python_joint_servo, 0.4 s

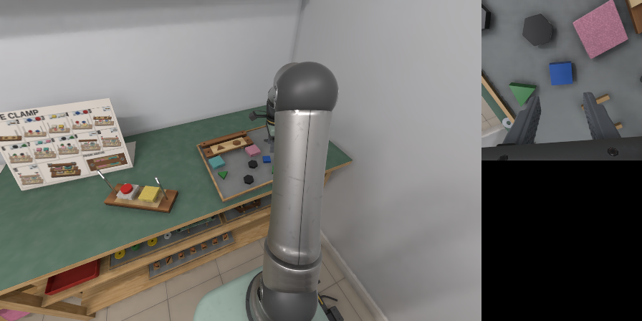R joints 25 28 -3 95 2 57 -98, 516 -243 861, 0 0 -100, 94 -34 0, 48. Torso joints 380. Base. Camera 7 118 1393, 64 -28 -71, -39 -92 0
arm.servo_j([0.430, 0.490, -0.055, 1.654, 0.026, 1.001, -1.712])
arm.gripper.move(0.048)
torso.move(0.380)
base.move(0.000, 0.000, 0.000)

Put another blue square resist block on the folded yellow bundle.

arm.servo_j([0.418, 0.567, -0.044, 1.713, 0.027, 0.866, -1.692])
